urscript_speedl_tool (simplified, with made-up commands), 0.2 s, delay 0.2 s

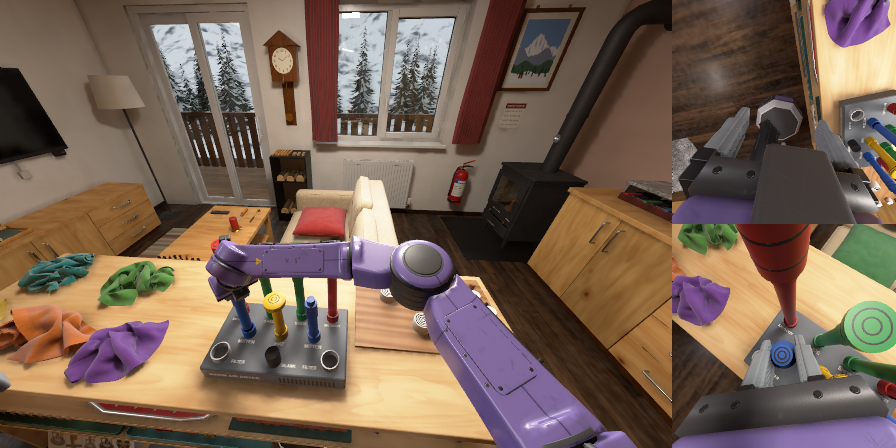R -268 470 404, -35 85 40, 76 0 66, 31. L -534 381 110, 0 100 0, 48 0 88, 94. Base. Camera 711, 0 54 84, 100 0 0

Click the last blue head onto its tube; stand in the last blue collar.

right: speedl(in_tool([-0.012, 0.001, 0.018, 0.00, 0.00, 0.00]), a=5)
right: rq_move(255)
left: speedl(in_tool([0.000, 0.000, 0.000, 0.00, 0.00, 0.00]), a=5)
left: rq_move(0)
set_base([0.000, 0.000, 0.00])
